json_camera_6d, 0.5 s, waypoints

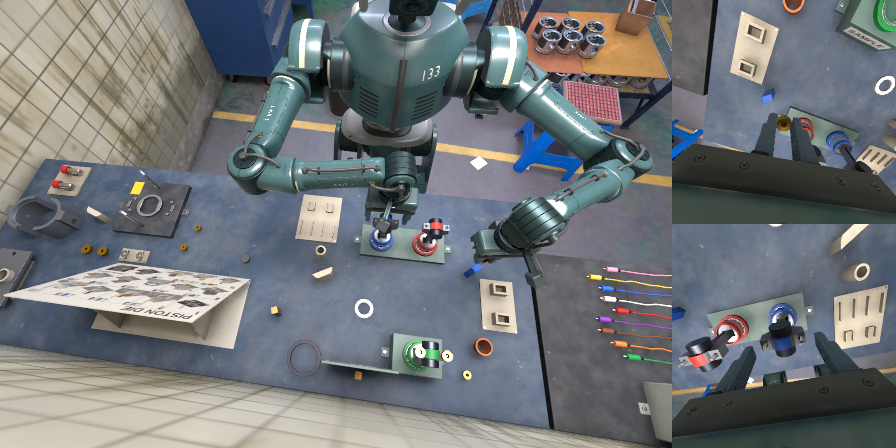R 129 -16 769, 3 41 91, -99 -10 8, 82. L 341 78 690, 4 41 91, -100 3 3, 20. Base. Camera 1697, -4 -41 -91
{"right": {"position": [0.129, -0.016, 0.769], "rotation": [-0.119, 0.908, -0.401, -0.992, -0.097, 0.075], "gripper": 0.082}, "left": {"position": [0.341, 0.078, 0.690], "rotation": [0.016, 0.912, -0.410, -0.999, 0.033, 0.034], "gripper": 0.020}, "base": [0.000, 0.000, 0.000]}

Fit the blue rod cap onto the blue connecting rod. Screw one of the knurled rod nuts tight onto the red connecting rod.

{"right": {"position": [0.027, -0.032, 0.755], "rotation": [-0.064, 0.911, -0.407, -0.998, -0.048, 0.050], "gripper": 0.036}, "left": {"position": [0.306, 0.022, 0.704], "rotation": [0.732, 0.607, -0.308, -0.680, 0.681, -0.273], "gripper": 0.014}, "base": [0.000, 0.000, 0.000]}
